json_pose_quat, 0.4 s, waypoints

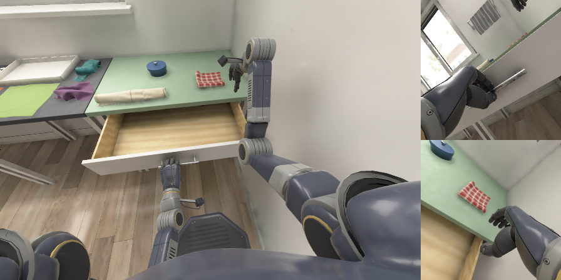R 664 -203 927, 14 0 -99, 99 0 14, 60, tips 15 9 124, 21 84 125, 4 84 125, -13 84 122, -27 87 109. L 402 96 709, 74 0 -67, -67 1 -74, 2, tips 14 -38 124, 19 -56 125, 4 -56 125, -13 -58 122, -28 -54 109. Base. Head -9 54. Camera 105 -11 1298, 57 -9 -82, -15 -99 0
{"right": {"position": [0.664, -0.203, 0.927], "rotation": [0.050, 0.705, 0.706, 0.050], "gripper": 0.060, "thumb": [0.015, 0.009, 0.124], "index": [0.021, 0.084, 0.125], "middle": [0.004, 0.084, 0.125], "ring": [-0.013, 0.084, 0.122], "little": [-0.027, 0.087, 0.109]}, "left": {"position": [0.402, 0.096, 0.709], "rotation": [0.288, -0.644, 0.650, -0.283], "gripper": 0.002, "thumb": [0.014, -0.038, 0.124], "index": [0.019, -0.056, 0.125], "middle": [0.004, -0.056, 0.125], "ring": [-0.013, -0.058, 0.122], "little": [-0.028, -0.054, 0.109]}, "base": [0.000, 0.000, 0.000], "head": [-0.149, 0.950]}

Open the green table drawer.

{"right": {"position": [0.663, -0.203, 0.927], "index": [0.021, 0.085, 0.125]}, "left": {"position": [0.401, 0.096, 0.710], "rotation": [0.286, -0.646, 0.648, -0.285], "gripper": 0.000, "thumb": [0.017, -0.065, 0.112], "index": [0.020, -0.041, 0.118], "middle": [0.005, -0.047, 0.120], "ring": [-0.012, -0.054, 0.120], "little": [-0.027, -0.053, 0.109]}, "base": [-0.017, 0.000, 0.000], "head": [-0.149, 0.949]}
